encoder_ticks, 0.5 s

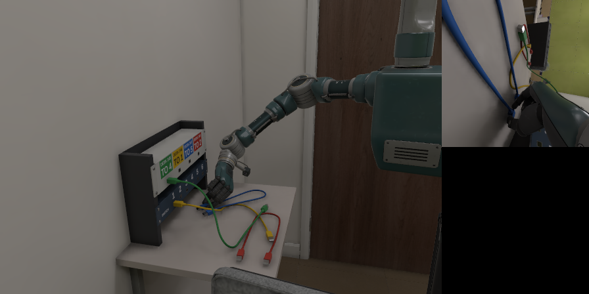R joints 86 24 -123 73 -3 42 8, 573 68 14, 46 62 -64, -81 59 -1, 9, tips 15 29 124, 15 62 126, 6 44 74, -10 40 66, -22 39 60. Torso joints 719. Base. Camera 36 881 503, 49 -82 -30, -87 -50 -4
3031,2324,651,2882,2011,2524,2144,9,15,29,124,15,62,126,6,44,74,-10,40,66,-22,39,60,719,0,0,2048

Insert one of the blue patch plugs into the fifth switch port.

3031,2324,651,2882,2011,2524,2144,0,16,40,121,18,48,122,6,44,72,-10,40,64,-21,39,58,719,0,0,2048
